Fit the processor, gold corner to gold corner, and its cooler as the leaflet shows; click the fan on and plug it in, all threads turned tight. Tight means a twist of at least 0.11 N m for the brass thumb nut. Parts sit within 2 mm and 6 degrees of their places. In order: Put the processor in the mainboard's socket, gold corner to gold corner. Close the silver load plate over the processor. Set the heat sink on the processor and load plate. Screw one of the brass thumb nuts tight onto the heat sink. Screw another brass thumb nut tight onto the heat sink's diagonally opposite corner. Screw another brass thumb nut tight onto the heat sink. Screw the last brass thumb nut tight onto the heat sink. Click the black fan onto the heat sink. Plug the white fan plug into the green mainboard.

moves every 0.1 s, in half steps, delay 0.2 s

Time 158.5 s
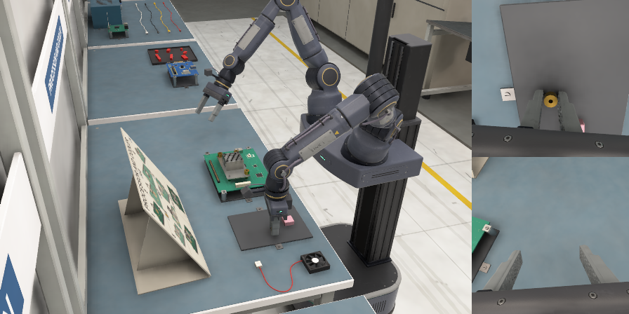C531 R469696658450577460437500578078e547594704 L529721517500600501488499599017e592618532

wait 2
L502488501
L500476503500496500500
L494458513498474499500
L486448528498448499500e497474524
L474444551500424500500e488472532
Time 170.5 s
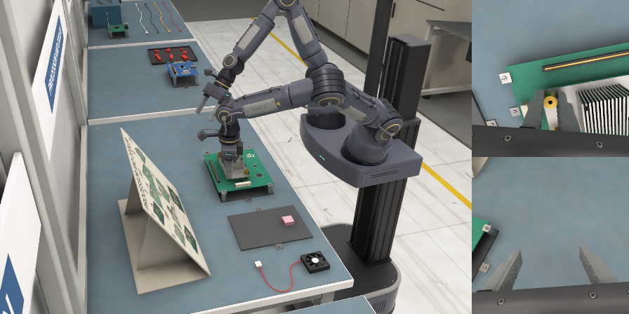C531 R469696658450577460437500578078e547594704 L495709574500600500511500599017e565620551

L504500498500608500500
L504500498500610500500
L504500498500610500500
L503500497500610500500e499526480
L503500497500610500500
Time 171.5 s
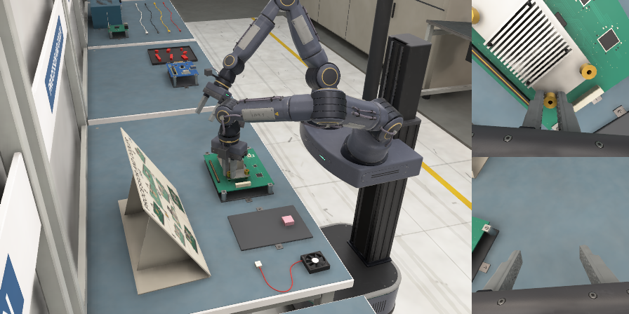C531 R469696658450577460437500578078e547594704 L496709574501600500581499441017e564631542

L503500497500562500500
L503500497500522500500
hold
hold
L503500497500498500510
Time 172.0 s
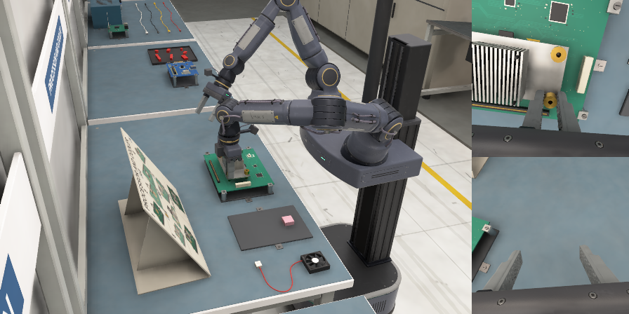C531 R469696658450577460437500578078e547594704 L496709574501600500533500406017e564635540

L503500497500498500507
hold
hold
L502498501502492501500
L502498501502454501500
L502498501500412500500e498490509
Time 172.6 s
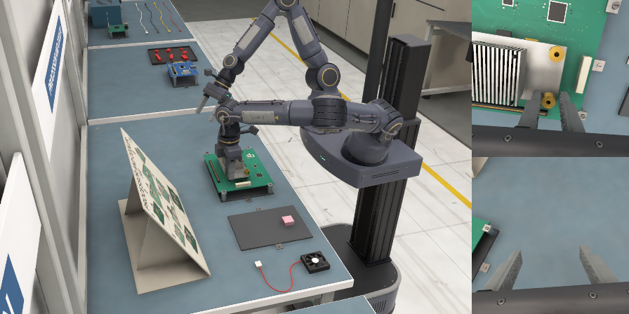C531 R469696658450577460437500578078e547594704 L496709573501600500534500406024e565635540

L502498501500392500500
L502498501500390500500
L502498501500388500500e497484513
L502498501500388500500
L502498501500392500500
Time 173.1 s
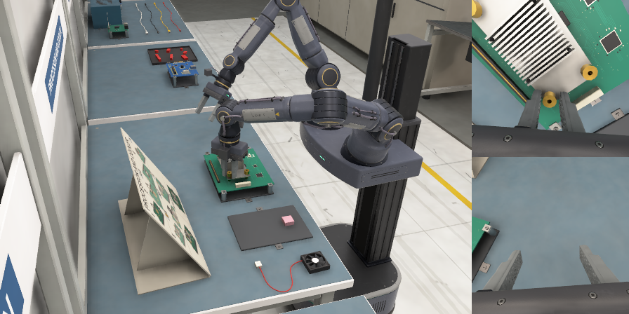C531 R469696658450577460437500578078e547594704 L496709574500600500593500464024e565631542

L502498501500390500500
L503498500500388500500e498484514
L503498500500390500500
L503500500500390500500
L502498501500390500500
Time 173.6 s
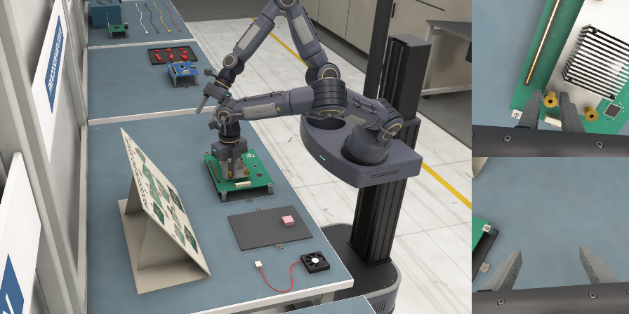C531 R469696658450577460437500578078e547594704 L496709574500600500578500563024e565625546

L502498501500390500500e498486517
L503498500500388500500
L503498500500390500500
L500498500502390501500
L502498501502390501500
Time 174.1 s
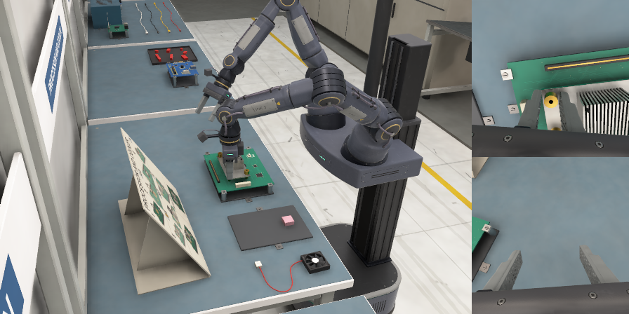C531 R469696658450577460437500578078e547594704 L496709574500600500484500599024e565620552

L503498500500390500500e497488521
L503498500500390500500
L501498498500390500500
L502498501500388500500
L502498501500390500500
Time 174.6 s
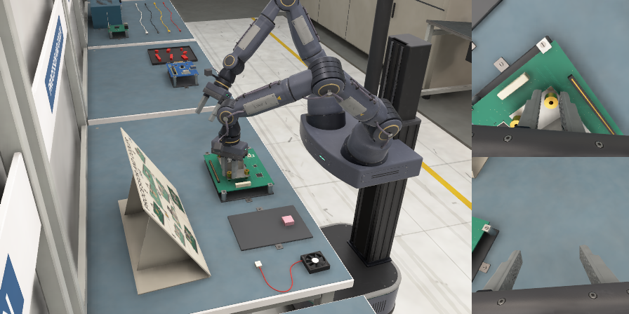C531 R469696658450577460437500578078e547594704 L496709574500600500407500535024e564615558

L503498500500390500500e496490523
L503498500500392500500
L503498500500388500500
L502498501500398500500
L502498501499436502500
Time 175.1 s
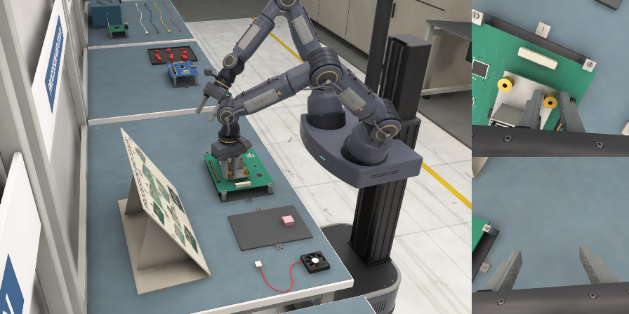C531 R469696658450577460437500578078e547594704 L496709574501600500422500437024e563611566

hold
hold
L501500498500500500476
hold
L503498500
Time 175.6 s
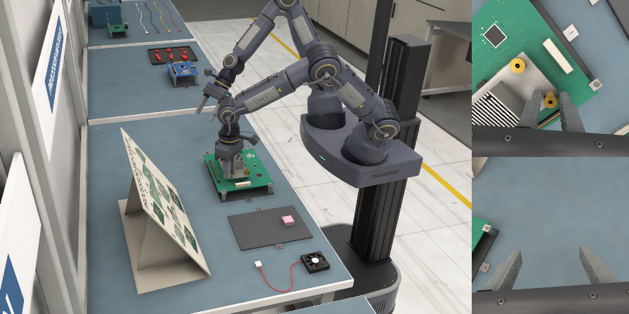C531 R469696658450577460437500578078e547594704 L496709574500600499452499412024e563610571

hold
L503498500500508500500
L503498500500548500500e502508480
L503498500500588500500
L503498500500606500500
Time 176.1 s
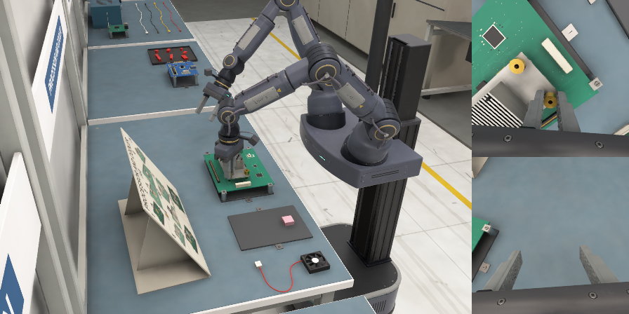C531 R469696658450577460437500578078e547594704 L496709574500600499446500416016e563610570

L503498500500612500500
L503498500500610500500
L503498500500608500500e501518466
L503498500500612500500
L503498500501612498500
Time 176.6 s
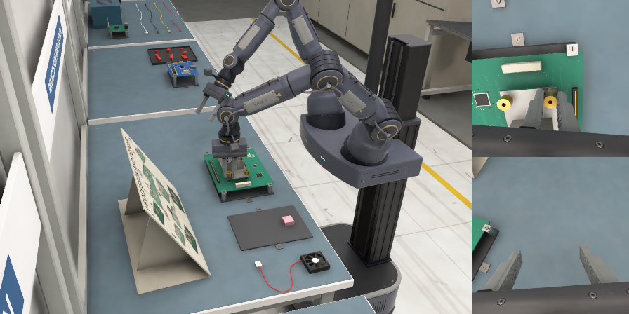C531 R469696658450577460437500578078e547594704 L495709574500600499400500500016e564613563

L503498500501610498500
L503498500500608500500
L503498500500608500500
L503498500500608500500e500524473
L503498500500610500500
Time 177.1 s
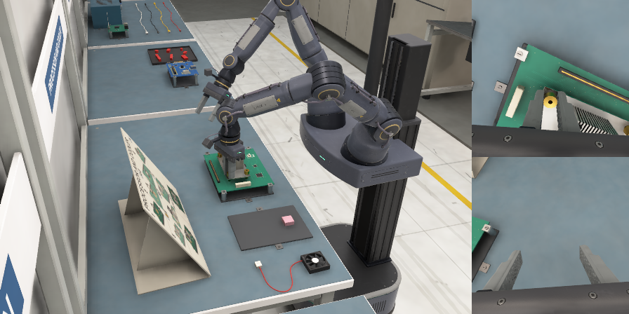C531 R469696658450577460437500578078e547594704 L495709574500600500450500587016e564617555

L504498498500610500500
L504498498500612500500
L504498498500610500500e499524477
L504498498500612500500
L504498498500610500500
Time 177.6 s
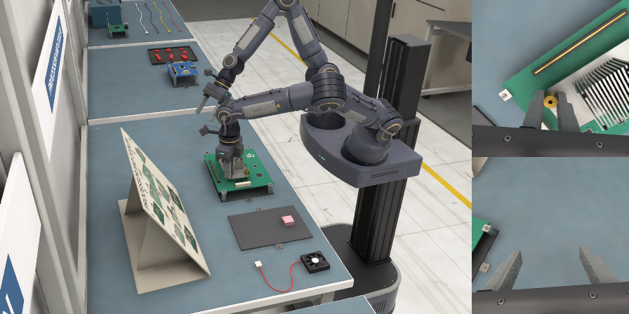C531 R469696658450577460437500578078e547594704 L495709574500600500550500586016e565622549

L504498498500612500500
L503498497500610500500e499526483
L503498497500608500500
L503498497500610500500
L503498497500610500500
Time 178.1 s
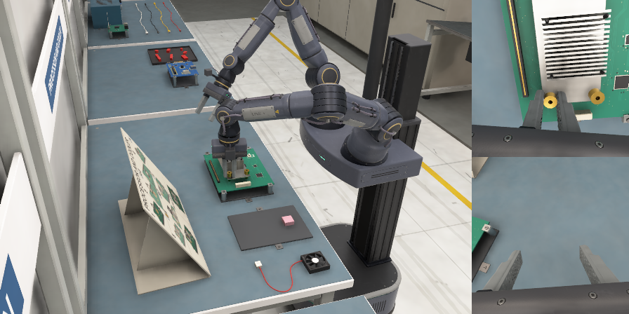C531 R469696658450577460438500578078e547594704 L495709574501600500600499500016e565628544

L503498497499610502500e498526485
L503498497500612500500
L503498497500604500500
L503498497502562501500
hold
